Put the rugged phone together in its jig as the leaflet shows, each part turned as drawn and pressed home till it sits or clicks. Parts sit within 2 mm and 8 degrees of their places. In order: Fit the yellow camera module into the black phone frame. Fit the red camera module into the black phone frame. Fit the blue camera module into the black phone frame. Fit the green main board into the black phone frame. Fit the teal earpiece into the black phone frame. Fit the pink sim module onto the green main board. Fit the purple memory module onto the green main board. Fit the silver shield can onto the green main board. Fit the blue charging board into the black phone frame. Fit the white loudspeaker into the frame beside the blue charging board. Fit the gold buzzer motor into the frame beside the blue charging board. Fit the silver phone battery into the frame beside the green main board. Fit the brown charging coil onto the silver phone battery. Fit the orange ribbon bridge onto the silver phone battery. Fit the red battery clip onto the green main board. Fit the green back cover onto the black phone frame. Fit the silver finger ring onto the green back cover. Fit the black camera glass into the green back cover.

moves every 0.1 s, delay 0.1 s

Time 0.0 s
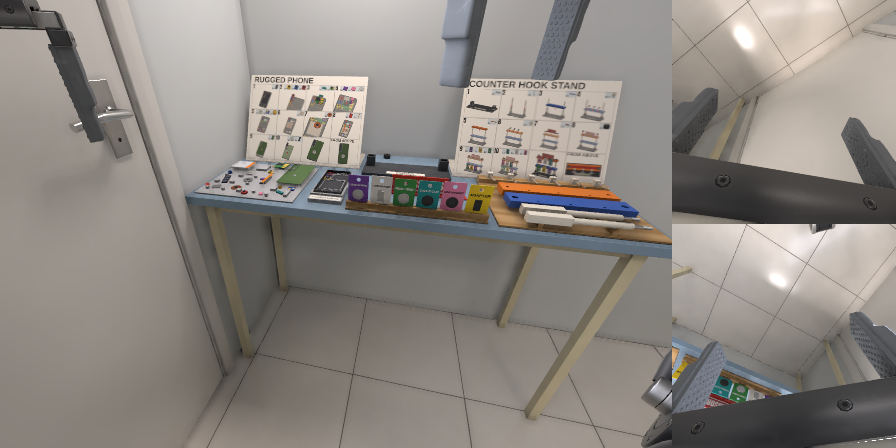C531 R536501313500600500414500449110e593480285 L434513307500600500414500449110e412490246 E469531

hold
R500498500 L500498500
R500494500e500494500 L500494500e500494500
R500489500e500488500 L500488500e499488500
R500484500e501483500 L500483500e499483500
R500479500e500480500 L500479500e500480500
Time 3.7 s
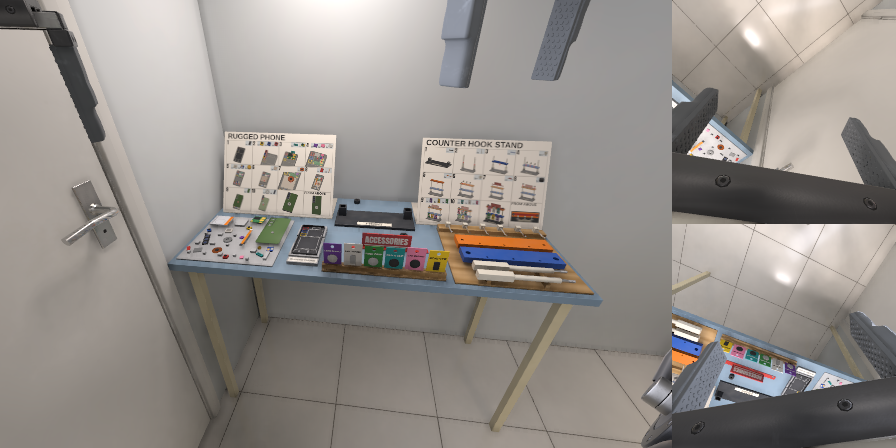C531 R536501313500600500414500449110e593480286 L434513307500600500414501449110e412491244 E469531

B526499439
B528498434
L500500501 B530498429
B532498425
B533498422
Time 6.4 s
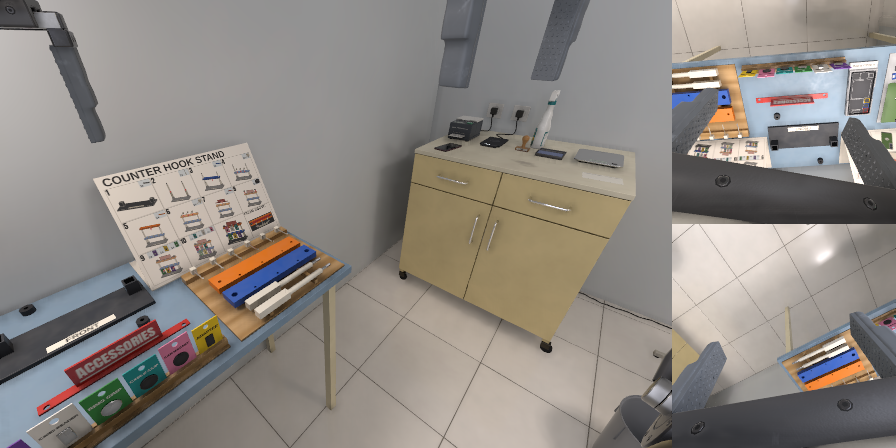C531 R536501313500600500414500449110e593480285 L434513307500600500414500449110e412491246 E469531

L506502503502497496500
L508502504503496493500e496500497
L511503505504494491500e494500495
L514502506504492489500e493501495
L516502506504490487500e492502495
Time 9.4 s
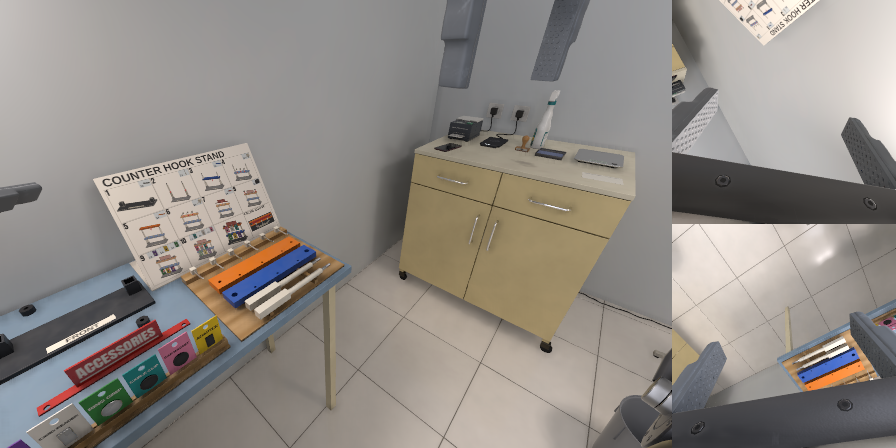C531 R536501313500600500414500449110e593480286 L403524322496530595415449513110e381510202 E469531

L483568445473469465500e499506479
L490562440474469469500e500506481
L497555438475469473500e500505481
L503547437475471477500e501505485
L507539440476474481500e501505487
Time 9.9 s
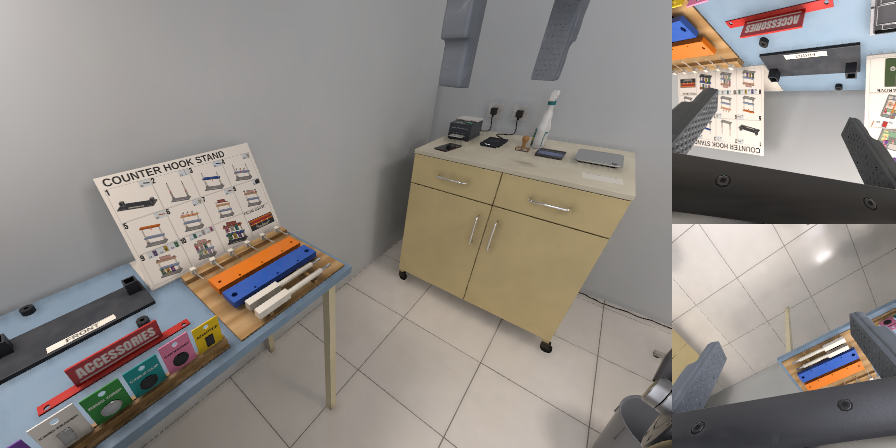C531 R536501313500600500414500449110e593480285 L395561291484578560406507466110e381515190 E469531

L510532444478477484500e501505488
L512525448481480487500e502505489
L513519454483483490500
L512513460484485492500
L511509467486488494500
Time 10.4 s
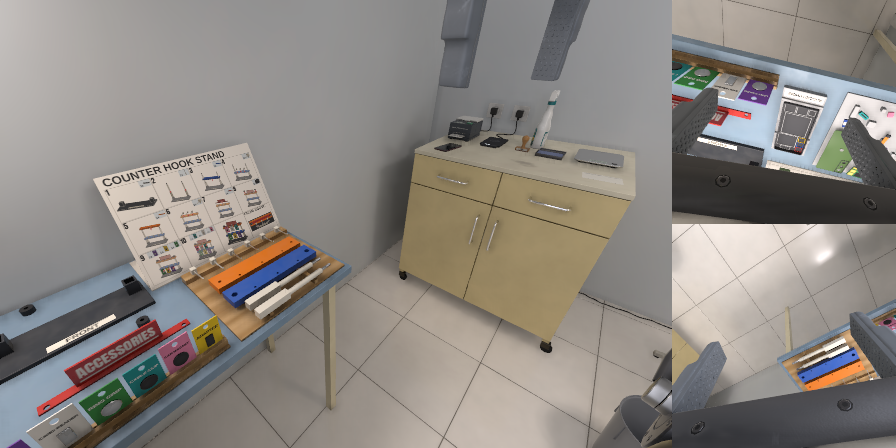C531 R536501313500600500414500449110e593480286 L401577260493598519433510426110e381518182 E469531

L509506475490491495500
L506504482493494497500
L503503489495497498500
L502501496
hold
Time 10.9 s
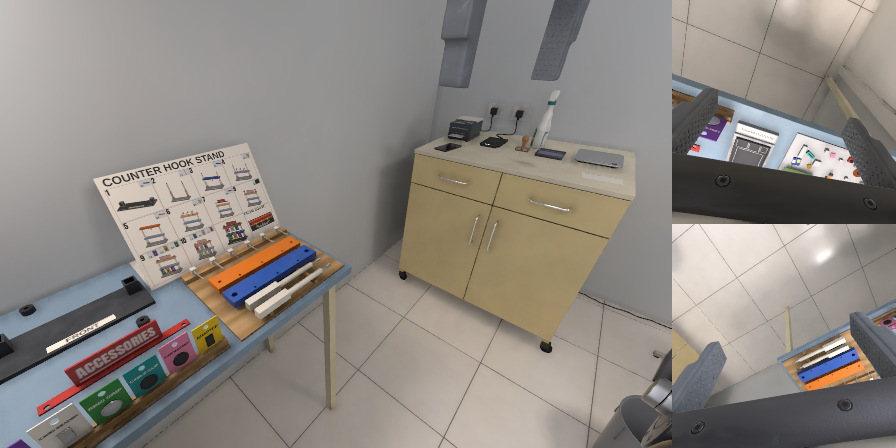C531 R536501313500600500414500449110e593480286 L406581247500600501446500416110e381521179 E469531

L500500500500500500500
hold
hold
B503500501
B512500503
L499500501 B525500505
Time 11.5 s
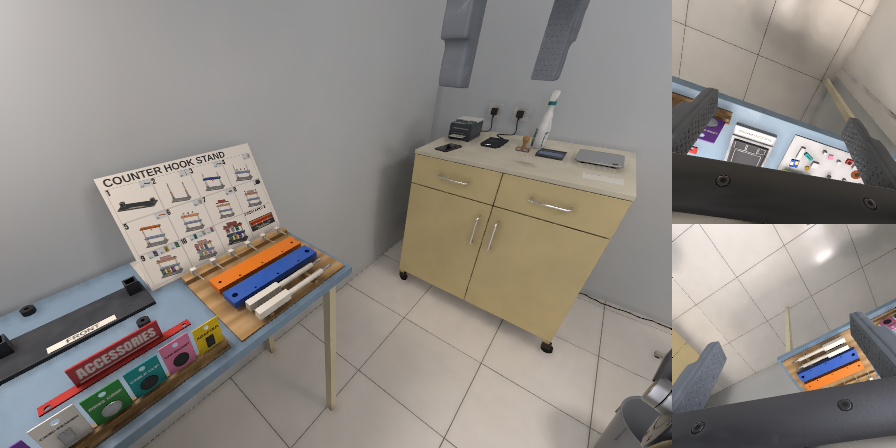C531 R536501313500600500414500449110e593480285 L406581247500600500446500416110e381521179 E469531

B537500507
B547500509
B554501511
B560501512
B563501512
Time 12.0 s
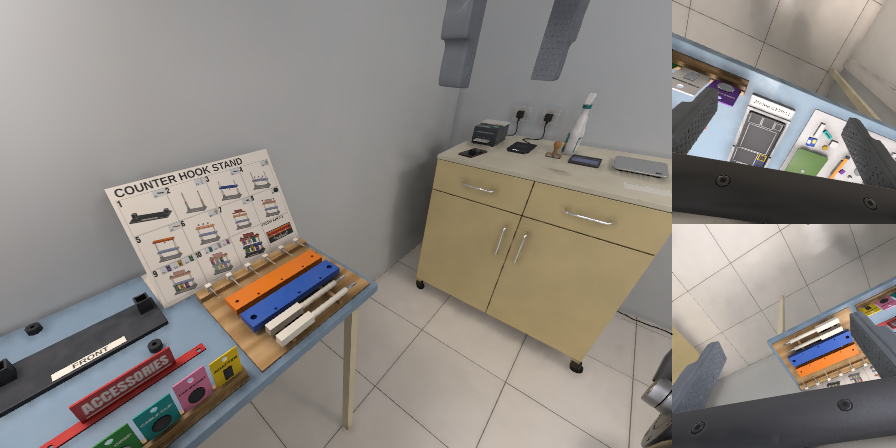C531 R536501313500600500414500449110e595480282 L406581247500600500446500416110e383521177 E469531

B563501512
B560501512
B555500511
B548500510
B539500508
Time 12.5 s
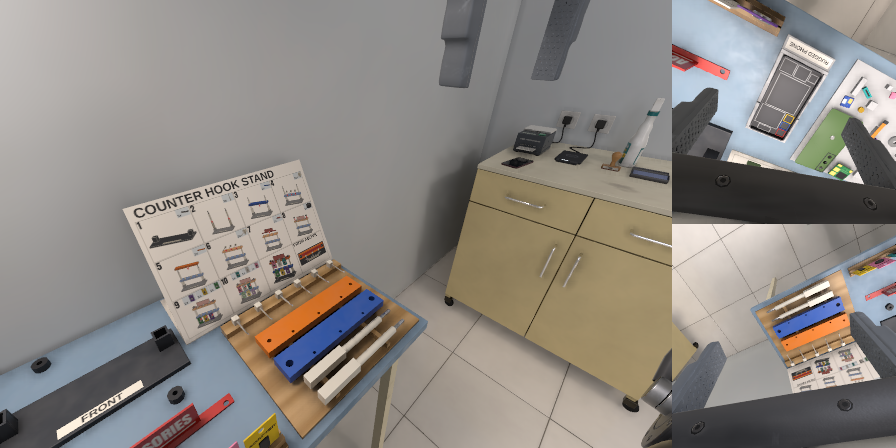C531 R536501313500600500414500449110e595480283 L406581247500600500446500416110e383521177 E469531

B529500506
B517500504
hold
hold
hold
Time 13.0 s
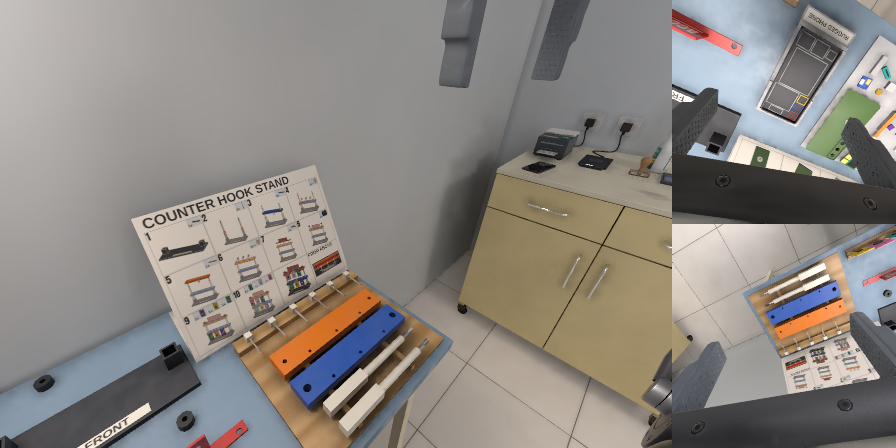C531 R536501313500600500414500449110e593480285 L406581247500600500446500416110e381521179 E469531

hold
hold
hold
hold
E503501
E517503
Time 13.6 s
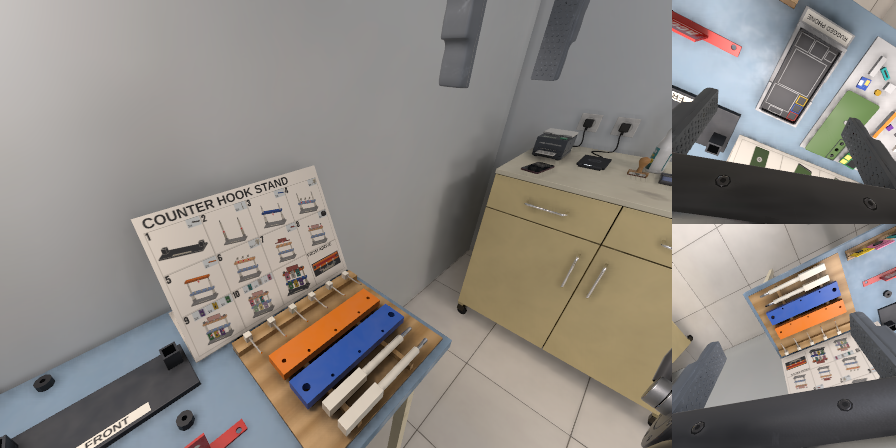C531 R536501313500600500414500449110e593480285 L406581247500600500446500416110e381521179 E469531

E541508
E570513
E599519
E624523
E644527
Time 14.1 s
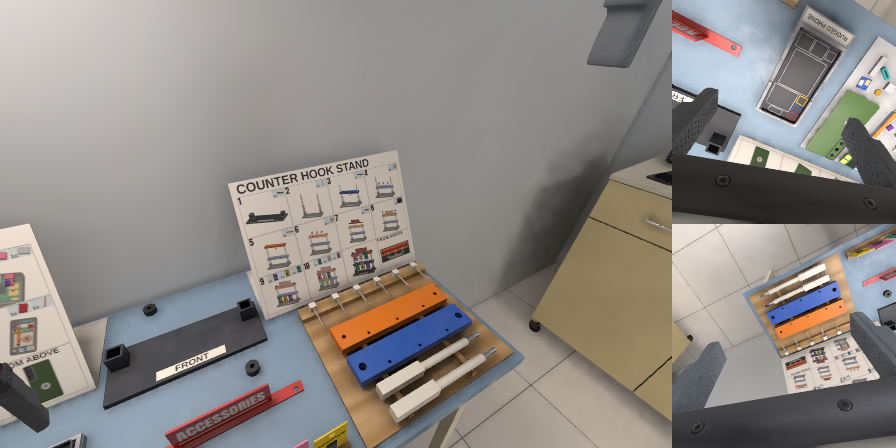C535 R562499298500600500402500480110e608479254 L418579277500600500422500438110e373519221 E488534

E656529
E662530
E659530
E649528
E631525
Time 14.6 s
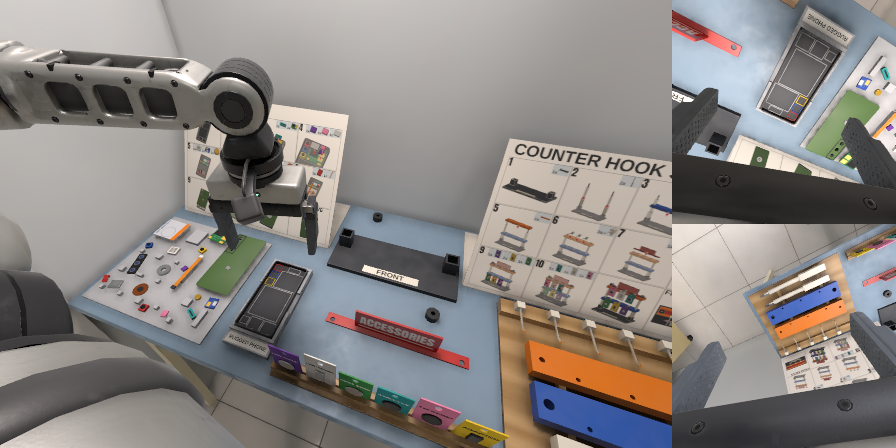C544 R596496229500600500420500561110e592475166 L486576325500600500402500518110e414515322 E537544

E607520
E578515
E547509
hold
hold
